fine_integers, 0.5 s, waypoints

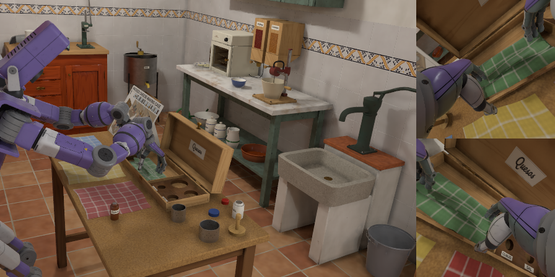R 611 -83 62, -28 -1 -96, 96 2 -28, 74, tips 15 3 125, 21 91 125, 4 93 125, -13 95 122. L 588 93 62, -27 0 -96, -96 -2 27, 76, tips 15 -1 124, 21 -91 125, 4 -94 125, -12 -95 122. Base. Camera -63 -1680 877, 48 80 -35, 87 -49 8
61138,-8272,6186,-20523,-20894,3020,7434,1514,304,12459,2129,9128,12538,403,9348,12539,-1277,9473,12195,58773,9342,6215,20916,-20560,-2941,7620,1519,-117,12423,2096,-9061,12539,415,-9412,12508,-1238,-9487,12179,0,0,0

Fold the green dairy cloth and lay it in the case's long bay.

66478,-8150,5636,-21385,-21792,1327,6640,1514,1227,12398,2126,8520,12557,403,8930,12504,-1274,9024,12195,65881,9421,5670,21783,-21447,-1297,6915,1501,-429,12424,2100,-8987,12542,418,-9047,12510,-1237,-9050,12181,0,34,0
